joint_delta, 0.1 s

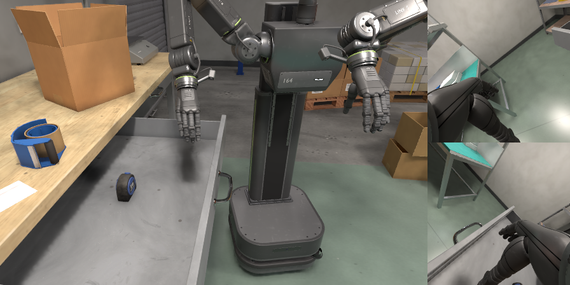R joints 4 141 -41 131 -26 1 153, 376 -416 937, 2 4 -100, 100 0 2, 81, tips 13 -10 103, 18 89 104, 3 90 105, -11 90 102, -24 88 86. L joints 125 10 -112 95 86 -68 86, 531 -44 1024, 0 0 -100, -100 0 0, 81, tips 13 10 103, 18 -89 104, 3 -90 105, -11 -90 102, -24 -88 86. Torso joints 638. Camera 1093 -442 1304, -86 10 -49, 11 99 0

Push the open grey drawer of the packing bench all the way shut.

R433455571534579409467500
